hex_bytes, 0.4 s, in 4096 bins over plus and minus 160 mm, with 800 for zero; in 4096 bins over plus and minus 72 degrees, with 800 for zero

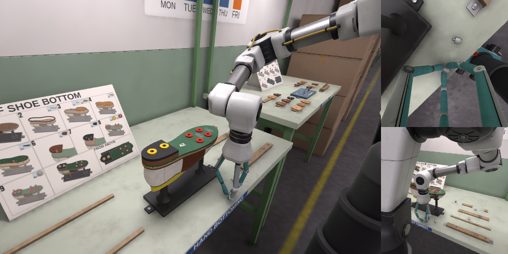R 148 471 471, 0 100 0, 85 0 -53, 11, tips 0 -9 199, 12 5 199, -12 5 199. Base. Camera 482, 2 45 89, 100 -5 0

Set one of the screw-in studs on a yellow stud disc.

7FB7FE76A800800800FFF800800800800800800800800800800800800
